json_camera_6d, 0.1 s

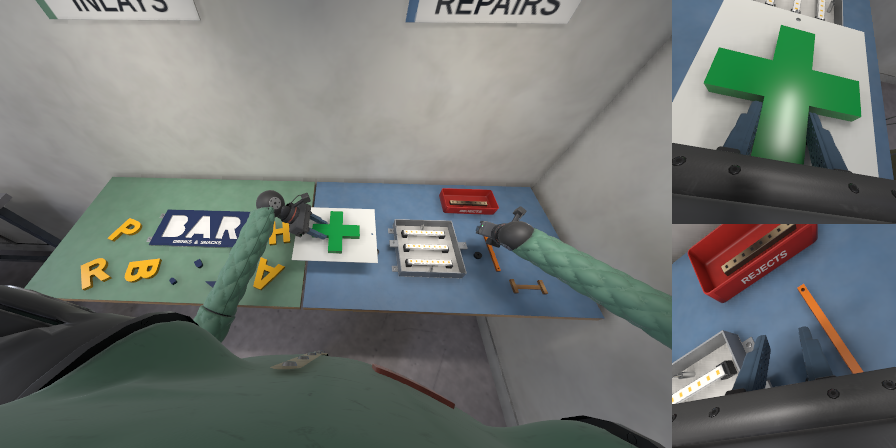R 548 25 915, 15 -5 99, 93 35 -12, 33. L -46 20 888, 77 40 51, -4 82 -58, 48. Base. Camera 859, 0 -58 -82
{"right": {"position": [0.548, 0.025, 0.915], "rotation": [0.335, -0.937, -0.100, 0.930, 0.346, -0.125], "gripper": 0.033}, "left": {"position": [-0.046, 0.020, 0.888], "rotation": [0.642, -0.423, -0.640, -0.039, 0.815, -0.578], "gripper": 0.048}, "base": [0.000, 0.000, 0.000]}

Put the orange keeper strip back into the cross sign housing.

{"right": {"position": [0.592, 0.040, 0.920], "rotation": [0.125, -0.971, -0.204, 0.990, 0.136, -0.041], "gripper": 0.033}, "left": {"position": [-0.046, 0.020, 0.887], "rotation": [0.636, -0.426, -0.643, -0.039, 0.815, -0.579], "gripper": 0.035}, "base": [0.000, 0.000, 0.000]}
